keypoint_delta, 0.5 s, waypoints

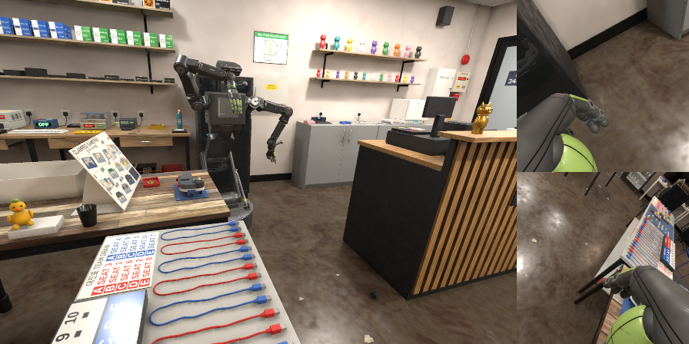R -130 137 1549, 0 100 0, 41 0 -91, 96, tips 15 -12 123, 21 106 124, 4 106 125, -13 107 122, -28 104 102. L 174 635 2192, 27 96 -7, 25 -14 -96, 60, tips 15 -9 124, 23 -84 126, 7 -84 125, -10 -40 66, -22 -39 60. Base. Camera 1244, 1 32 95, 100 -4 0

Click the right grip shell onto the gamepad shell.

R496499501501501501501500501 L498499501501499495499501504t500500500i500500500m500500500r500500500l500500500 B506518500
